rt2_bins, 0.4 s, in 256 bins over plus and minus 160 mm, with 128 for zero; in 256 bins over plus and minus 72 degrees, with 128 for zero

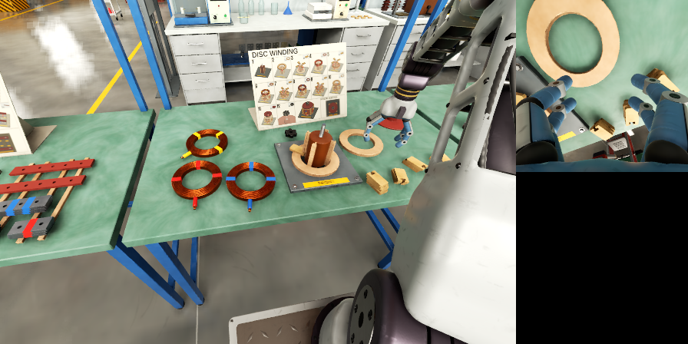R 804 -349 931, 0 0 -100, -48 -88 0, 81, tips 19 -48 147, 18 48 147, -18 48 146, -18 -49 146. Base. Camera 294 176 1374, 68 -12 -72, -17 -99 0

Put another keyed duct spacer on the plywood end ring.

0 94 51 126 128 128 148 91 128 128 128 128 128 128 128 128 128 128 128 128 128 128 128
